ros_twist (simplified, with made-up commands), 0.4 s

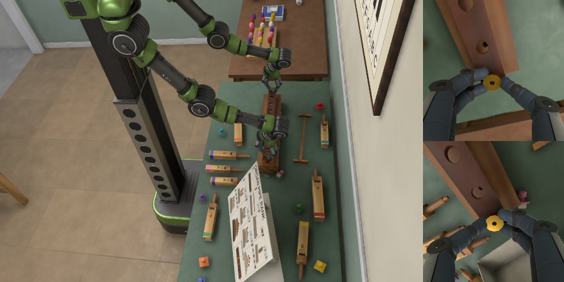R 530 -182 126, 0 -1 -100, 91 -42 0, 14, tips 0 -17 144, 12 14 145, -12 15 146. L 529 275 125, 0 -1 -100, -92 39 -1, 14, tips 0 16 144, 12 -15 146, -12 -15 145. Base. Camera 633 -1222 1481, -21 62 -76, 98 16 -14

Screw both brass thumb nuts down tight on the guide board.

right_twist: {linear: {x: 0.001, y: 0.002, z: 0.000}, angular: {x: -0.02, y: -0.01, z: -2.03}}
right_gripper: {position: 0.000}
right_thumb: {thumb_x: 0.000, thumb_y: 0.000, thumb_z: 0.000}
right_index: {index_x: 0.000, index_y: 0.000, index_z: 0.000}
right_middle: {middle_x: 0.000, middle_y: 0.000, middle_z: 0.000}
left_twist: {linear: {x: 0.001, y: 0.003, z: 0.000}, angular: {x: 0.00, y: -0.01, z: -2.04}}
left_gripper: {position: 0.000}
left_thumb: {thumb_x: 0.000, thumb_y: 0.000, thumb_z: 0.000}
left_index: {index_x: 0.000, index_y: 0.000, index_z: 0.000}
left_middle: {middle_x: 0.000, middle_y: 0.000, middle_z: 0.000}
cmd_vel: {linear: {x: 0.000, y: 0.000}, angular: {z: 0.000}}
